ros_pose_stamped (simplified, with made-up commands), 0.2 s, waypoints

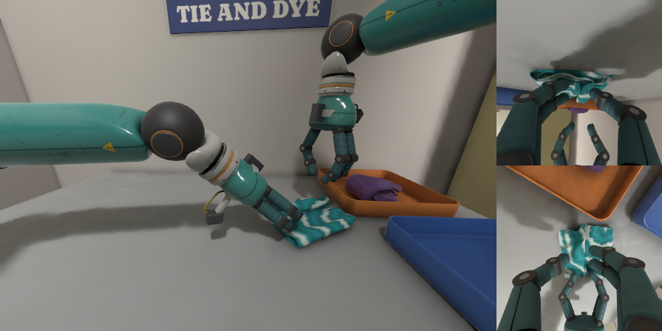R 538 -109 92, -2 4 -100, -85 -53 -1, 28, tips 0 -23 145, 12 22 146, -12 22 146. L 482 -29 29, 36 -65 -67, 87 49 0, 30, tips 0 24 145, 12 -23 146, -12 -23 147. Base. Head 6 17. Camera 195 9 208, 95 10 -29, 10 -99 0
right_pose: {position: {x: 0.5382, y: -0.1091, z: 0.0925}, orientation: {x: -0.875, y: 0.484, z: 0.020, w: 0.015}}
right_gripper: {position: 0.0283}
right_thumb: {thumb_x: 0.0000, thumb_y: -0.0234, thumb_z: 0.1453}
right_index: {index_x: 0.0115, index_y: 0.0220, index_z: 0.1462}
right_middle: {middle_x: -0.0115, middle_y: 0.0220, middle_z: 0.1465}
left_pose: {position: {x: 0.4815, y: -0.0288, z: 0.0295}, orientation: {x: 0.459, y: 0.790, z: -0.205, w: 0.350}}
left_gripper: {position: 0.0297}
left_thumb: {thumb_x: 0.0000, thumb_y: 0.0239, thumb_z: 0.1454}
left_index: {index_x: 0.0115, index_y: -0.0228, index_z: 0.1464}
left_middle: {middle_x: -0.0115, middle_y: -0.0229, middle_z: 0.1466}
base: {forward: 0.0000, left: 0.0000, turn_left: 0.000}
head: {pan: 0.102, tilt: 0.298}

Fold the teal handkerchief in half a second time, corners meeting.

right_pose: {position: {x: 0.5381, y: -0.1090, z: 0.0927}, orientation: {x: -0.875, y: 0.484, z: 0.020, w: 0.015}}
right_gripper: {position: 0.0287}
right_thumb: {thumb_x: 0.0000, thumb_y: -0.0226, thumb_z: 0.1453}
right_index: {index_x: 0.0115, index_y: 0.0219, index_z: 0.1464}
right_middle: {middle_x: -0.0115, middle_y: 0.0219, middle_z: 0.1467}
left_pose: {position: {x: 0.4820, y: -0.0300, z: 0.0287}, orientation: {x: 0.460, y: 0.791, z: -0.203, w: 0.347}}
left_thumb: {thumb_x: 0.0000, thumb_y: 0.0238, thumb_z: 0.1454}
left_index: {index_x: 0.0115, index_y: -0.0227, index_z: 0.1465}
left_middle: {middle_x: -0.0115, middle_y: -0.0228, middle_z: 0.1466}
base: {forward: -0.0001, left: 0.0000, turn_left: 0.000}
